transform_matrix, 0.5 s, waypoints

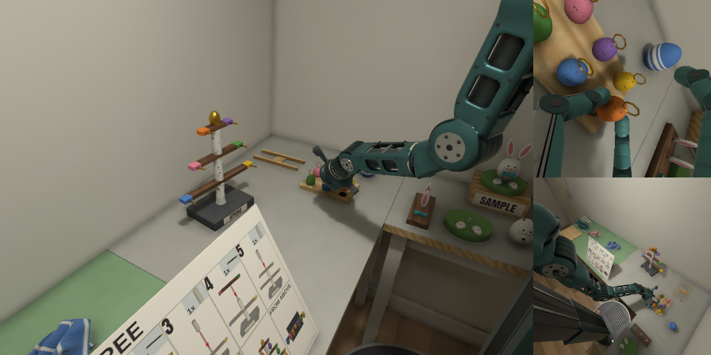R 418 -229 67, 11 -78 -62, -81 -43 40, 64, tips 0 -24 152, 62 36 153, -21 12 152. Base. Camera 52 612 617, 54 -66 -53, -77 -64 1
matrix: 0.575 -0.810 0.112 0.418 -0.456 -0.431 -0.779 -0.229 0.680 0.397 -0.617 0.067; gripper: 0.064; thumb: 0.000 -0.024 0.152; index: 0.062 0.036 0.153; middle: -0.021 0.012 0.152
base: 0.000 0.000 0.000

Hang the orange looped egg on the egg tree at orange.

matrix: 0.739 -0.479 0.475 0.471 -0.089 -0.767 -0.636 -0.105 0.668 0.427 -0.609 0.144; gripper: 0.049; thumb: 0.000 -0.016 0.150; middle: -0.011 0.007 0.148
